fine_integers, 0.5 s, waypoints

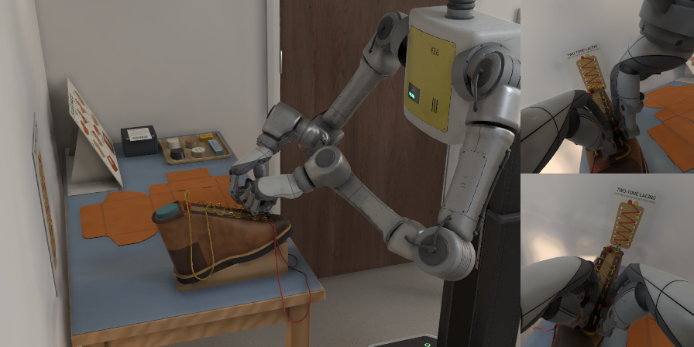R 570 -36 173, 4 36 -93, 100 0 5, 3, tips 17 36 123, 18 65 124, 7 47 80, -11 44 71. L 569 -6 164, 34 -33 -88, -94 -3 -35, 0, tips 19 -45 123, 20 -58 124, 7 -48 70, -11 -45 62. Base. Camera 941 1406 935, -24 -88 -41, -96 27 -2
57026,-3588,17335,-20302,-20447,-4302,344,1730,3640,12257,1840,6527,12381,704,4681,7991,-1086,4351,7139,56922,-637,16381,-21111,21773,-7550,0,1863,-4490,12320,2003,-5785,12426,706,-4771,7009,-1066,-4546,6204,0,0,0

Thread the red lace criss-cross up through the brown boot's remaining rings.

57107,-3249,16295,-20247,-20436,-4246,332,1729,3602,12254,1848,6520,12398,698,4685,8004,-1084,4351,7149,56952,-1281,16374,-21107,21768,-7557,0,1860,-5060,12095,2086,-5191,12126,701,-4792,7037,-1065,-4558,6246,-1,-3,0
